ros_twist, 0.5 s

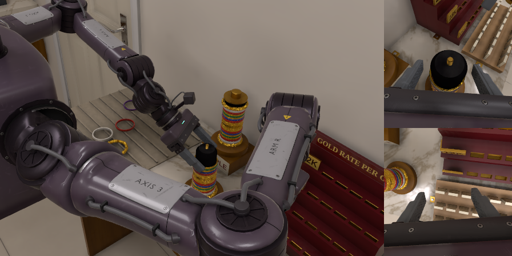R 474 -345 168, 19 20 -96, 21 -97 -16, 78. L 463 -145 148, 36 -68 -64, -88 -47 0, 84. Base. Camera -62 -659 797, 54 59 -61, 76 -65 5

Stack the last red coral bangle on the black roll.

right_twist: {linear: {x: 0.000, y: -0.001, z: -0.001}, angular: {x: 0.00, y: 0.00, z: 0.00}}
right_gripper: {position: 0.078}
left_twist: {linear: {x: -0.024, y: 0.058, z: -0.004}, angular: {x: 0.00, y: 0.00, z: 0.00}}
left_gripper: {position: 0.084}
cmd_vel: {linear: {x: 0.000, y: 0.000}, angular: {z: 0.000}}
